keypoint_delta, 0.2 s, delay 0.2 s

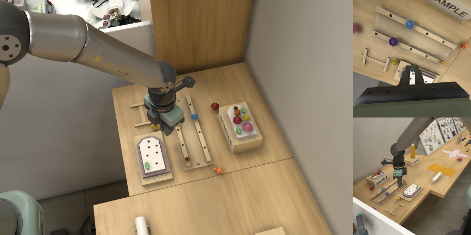R -59 811 528, 0 100 0, 68 0 -74, 11. Camera 1684, -3 82 57, 100 4 0

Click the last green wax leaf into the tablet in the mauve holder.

R487501490502500482499500517
